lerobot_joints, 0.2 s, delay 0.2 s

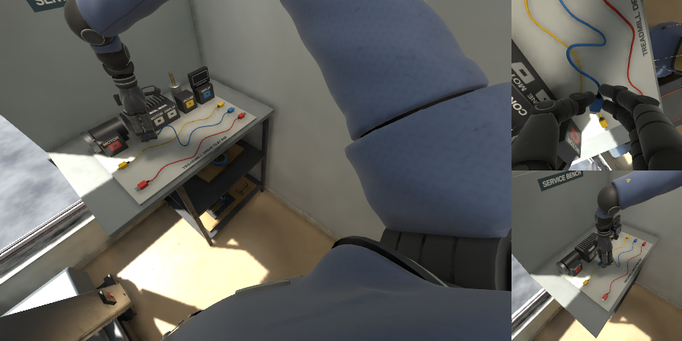R joints 117 3 -125 87 -56 35 -5, 786 117 102, -11 5 -99, -99 1 11, 8, tips 0 -14 173, 15 13 176, -15 19 177. Torso joints 588. Base. Camera 126 -31 597, 57 -23 -79, -38 -92 0
{"j1.pos": 117.1, "j2.pos": 3.0, "j3.pos": -125.2, "j4.pos": 86.6, "j5.pos": -55.6, "j6.pos": 35.0, "j7.pos": -4.7, "grip.pos": 5, "thumb_x.pos": 0.0, "thumb_y.pos": -14.4, "thumb_z.pos": 173.1, "index_x.pos": 15.2, "index_y.pos": 12.8, "index_z.pos": 175.7, "middle_x.pos": -15.2, "middle_y.pos": 18.7, "middle_z.pos": 177.4, "t1.pos": 588.2, "forward.pos": 0.0, "left.pos": 0.0, "turn_left.pos": 0.0}

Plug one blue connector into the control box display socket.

{"j1.pos": 113.4, "j2.pos": 8.4, "j3.pos": -124.9, "j4.pos": 78.7, "j5.pos": -59.0, "j6.pos": 37.0, "j7.pos": 6.7, "grip.pos": 0, "thumb_x.pos": 0.0, "thumb_y.pos": 10.2, "thumb_z.pos": 159.4, "index_x.pos": 15.2, "index_y.pos": -6.2, "index_z.pos": 166.7, "middle_x.pos": -15.2, "middle_y.pos": -6.0, "middle_z.pos": 166.8, "t1.pos": 588.7, "forward.pos": -0.2, "left.pos": 0.1, "turn_left.pos": 0.0}
